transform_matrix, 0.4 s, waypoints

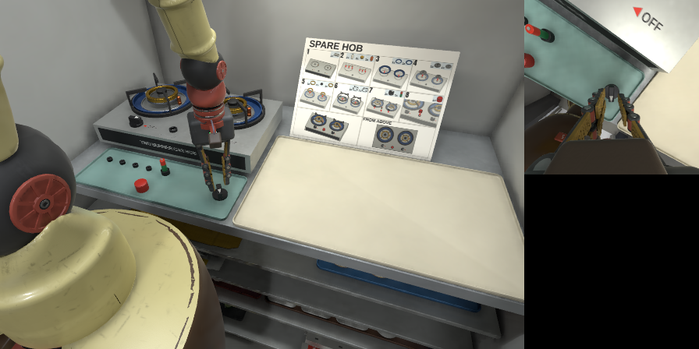R 410 -59 874, -1 1 -100, 48 -88 -1, 26. Base. Camera -120 -295 1381, 73 17 -66, 22 -98 -1
matrix: 0.876 0.482 -0.005 0.410 0.482 -0.876 0.006 -0.059 -0.002 -0.008 -1.000 0.874; gripper: 0.026
base: 0.000 0.000 0.000

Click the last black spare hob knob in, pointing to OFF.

matrix: 0.907 0.420 -0.004 0.411 0.420 -0.907 0.002 -0.058 -0.002 -0.004 -1.000 0.853
